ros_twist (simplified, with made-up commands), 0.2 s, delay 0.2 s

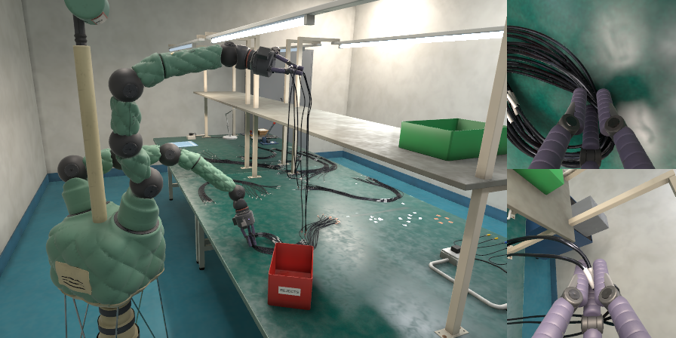R 200 -682 793, 11 -97 -20, 11 -19 98, 6. L 435 -428 20, -5 -36 -93, -79 59 -19, 13. Camera -936 -1028 807, 88 39 -28, 41 -91 2

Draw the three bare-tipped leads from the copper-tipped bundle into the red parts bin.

right_twist: {linear: {x: 0.000, y: 0.000, z: 0.000}, angular: {x: 0.00, y: 0.00, z: 0.00}}
right_gripper: {position: 0.000}
left_twist: {linear: {x: 0.000, y: 0.000, z: 0.000}, angular: {x: 0.00, y: 0.00, z: 0.00}}
left_gripper: {position: 0.000}
